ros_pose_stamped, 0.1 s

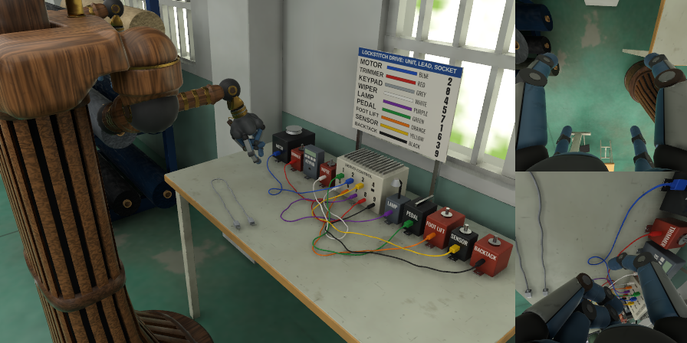R 626 24 930, 25 -28 -93, 61 -70 37, 0, tips 0 32 126, 31 0 175, -1 -29 69, -31 0 176. L 399 650 1161, 0 -1 -100, 67 -74 0, 195, tips 0 110 179, 110 0 179, 0 -110 179, -110 0 179. Base. Camera -351 -1149 1640, 57 69 -45, 77 -64 -2
right_pose: {position: {x: 0.6255, y: 0.0241, z: 0.9300}, orientation: {x: 0.920, y: 0.344, z: 0.071, w: 0.176}}
right_gripper: {position: 0.0000}
right_thumb: {thumb_x: 0.0000, thumb_y: 0.0319, thumb_z: 0.1260}
right_index: {index_x: 0.0305, index_y: -0.0001, index_z: 0.1752}
right_middle: {middle_x: -0.0008, middle_y: -0.0288, middle_z: 0.0686}
right_ring: {ring_x: -0.0315, ring_y: 0.0000, ring_z: 0.1759}
left_pose: {position: {x: 0.3995, y: 0.6500, z: 1.1614}, orientation: {x: 0.933, y: 0.360, z: -0.001, w: 0.002}}
left_gripper: {position: 0.1954}
left_thumb: {thumb_x: 0.0000, thumb_y: 0.1097, thumb_z: 0.1788}
left_index: {index_x: 0.1098, index_y: 0.0000, index_z: 0.1788}
left_middle: {middle_x: 0.0000, middle_y: -0.1097, middle_z: 0.1789}
left_ring: {ring_x: -0.1098, ring_y: 0.0000, ring_z: 0.1788}
base: {forward: 0.0000, left: 0.0000, turn_left: 0.000}

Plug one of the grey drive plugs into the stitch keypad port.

right_pose: {position: {x: 0.5880, y: -0.0072, z: 0.9294}, orientation: {x: 0.951, y: 0.239, z: 0.045, w: 0.190}}
right_thumb: {thumb_x: 0.0000, thumb_y: 0.0325, thumb_z: 0.1242}
right_index: {index_x: 0.0309, index_y: -0.0001, index_z: 0.1756}
right_middle: {middle_x: 0.0006, middle_y: -0.0258, middle_z: 0.0591}
right_ring: {ring_x: -0.0321, ring_y: 0.0000, ring_z: 0.1766}
left_pose: {position: {x: 0.3992, y: 0.6502, z: 1.1616}, orientation: {x: 0.933, y: 0.360, z: 0.000, w: 0.002}}
